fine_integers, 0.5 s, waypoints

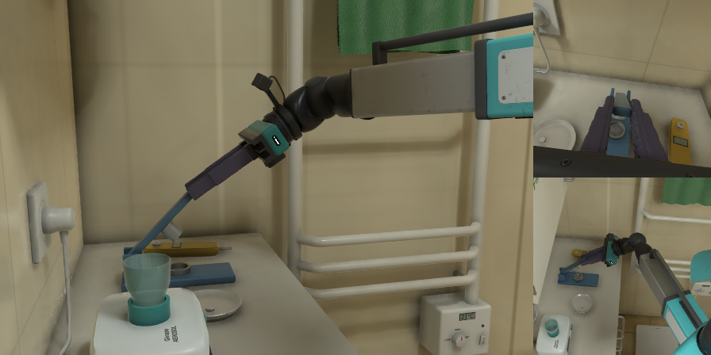R 139 825 161, -58 60 -56, 72 70 0, 24. Camera -536 272 331, 84 51 -17, 52 -85 0
13870,82477,16138,-8571,-20286,-4571,2384

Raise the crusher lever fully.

10382,85981,19330,-9898,-23433,-3185,2079
